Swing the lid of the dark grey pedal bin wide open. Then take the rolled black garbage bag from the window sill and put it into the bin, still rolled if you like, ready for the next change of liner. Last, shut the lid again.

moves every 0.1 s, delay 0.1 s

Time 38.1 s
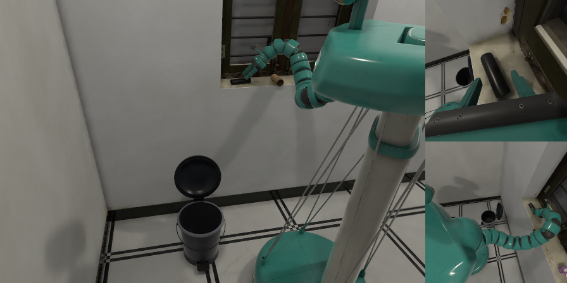C531 R545631646431573495492499600063e619616616

R500512499
R500506498
hold
hold
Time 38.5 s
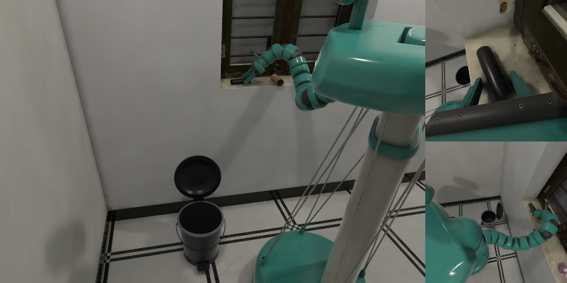C531 R545637646432573495492500600060e619620616

R501499499500500500460
R501499499500500500460
R500499499500500500490
R500499499500500500492
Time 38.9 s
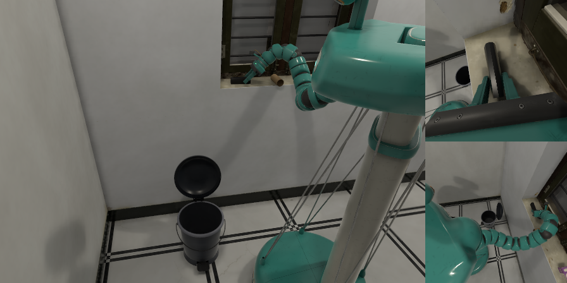C531 R545637646432573495492500600020e619620616

hold
hold
hold
R500499498500500500492
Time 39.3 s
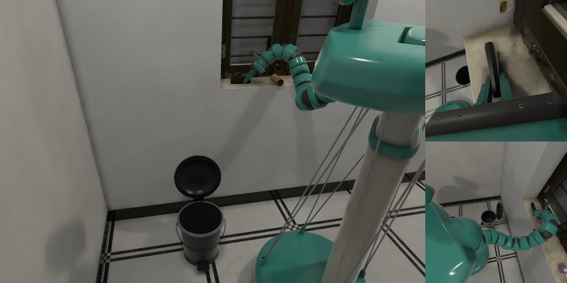C531 R545637647432573494492500600015e619620616

R500497498
R500490499500500500504
R500490499
hold
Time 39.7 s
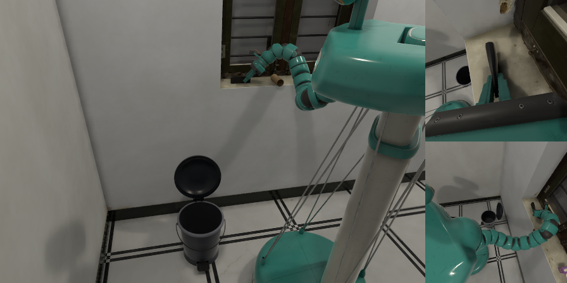C531 R545636646432573494492500600010e618619616

hold
hold
R500499499500500500497
hold
hold
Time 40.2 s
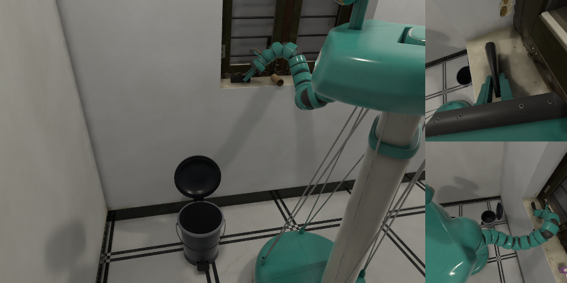C531 R545635647432573494492500600015e618618616

R501498498500500500496
R501498498500500500509
R500499499
R500499499
